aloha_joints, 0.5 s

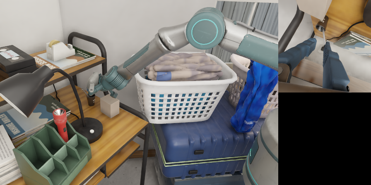R joints -16 70 65 73 -21 -65, 894 155 140, 80 -13 -59, 7 99 -13, 26. Torso joints 261. Camera 207 742 685, 48 -70 -53, -80 -59 6
[-0.275, 1.227, 1.131, 1.269, -0.369, -1.137, 0.29, 0.261]

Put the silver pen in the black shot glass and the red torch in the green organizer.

[-0.289, 1.159, 1.245, 1.203, -0.393, -1.051, 0.29, 0.261]
